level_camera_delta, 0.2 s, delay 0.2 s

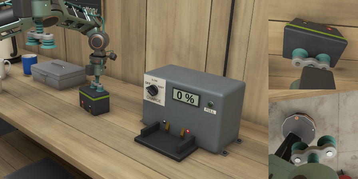R -193 140 627, 0 100 0, 82 0 -58, 40. L -144 425 1131, -7 100 -5, -60 0 80, 0. Camera 510, 0 35 94, 100 -1 0

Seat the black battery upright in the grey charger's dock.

R500500500 L520447454504465500500
